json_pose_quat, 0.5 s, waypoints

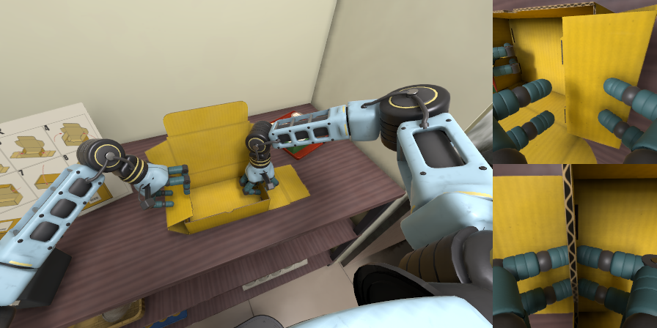R 468 -239 6, -6 1 -100, 11 99 0, 0, tips 19 -7 108, 19 7 108, -19 7 108, -19 -6 108. L 498 -9 94, -6 -52 -85, 10 84 -52, 45, tips 18 34 116, 19 -28 112, -19 -28 113, -19 32 115. Base. Camera 125 -35 574, 61 -28 -74, -42 -91 0
{"right": {"position": [0.468, -0.239, 0.006], "rotation": [0.031, -0.057, -0.998, -0.002], "gripper": 0.000, "thumb": [0.019, -0.007, 0.108], "index": [0.019, 0.007, 0.108], "middle": [-0.019, 0.007, 0.108], "ring": [-0.019, -0.006, 0.108]}, "left": {"position": [0.498, -0.009, 0.094], "rotation": [0.016, -0.058, -0.960, 0.272], "gripper": 0.045, "thumb": [0.018, 0.034, 0.116], "index": [0.019, -0.028, 0.112], "middle": [-0.019, -0.028, 0.113], "ring": [-0.019, 0.032, 0.115]}, "base": [0.000, 0.000, 0.000]}

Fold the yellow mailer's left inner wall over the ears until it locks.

{"right": {"rotation": [0.031, -0.058, -0.998, -0.002], "thumb": [0.019, -0.001, 0.104], "index": [0.019, -0.001, 0.102], "middle": [-0.019, -0.001, 0.102], "ring": [-0.019, 0.002, 0.102]}, "left": {"position": [0.503, 0.038, 0.084], "rotation": [0.021, -0.056, -0.926, 0.372], "gripper": 0.041, "thumb": [0.018, 0.029, 0.113], "index": [0.019, -0.028, 0.113], "ring": [-0.019, 0.029, 0.113]}}
